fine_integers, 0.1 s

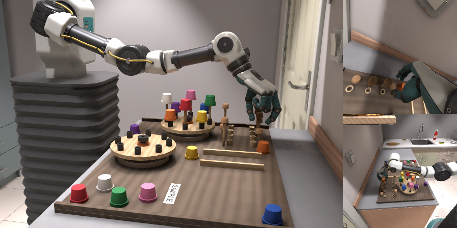R 725 -310 88, 0 0 -100, 94 -35 0, 32, tips 15 23 125, 23 71 126, 6 70 126, -10 40 66, -22 39 60. Base. Camera 664 -1267 350, -19 95 -26, 98 20 0
72472,-31033,8838,-25747,-17965,-72,3215,1517,2340,12474,2350,7063,12592,647,7048,12557,-996,4039,6595,-2152,3915,5951,0,0,0

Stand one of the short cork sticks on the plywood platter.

72405,-31081,8231,-25751,-17958,-69,3232,1527,2310,12479,2347,7058,12594,645,7063,12563,-998,4042,6604,-2129,3915,5958,18,-7,0
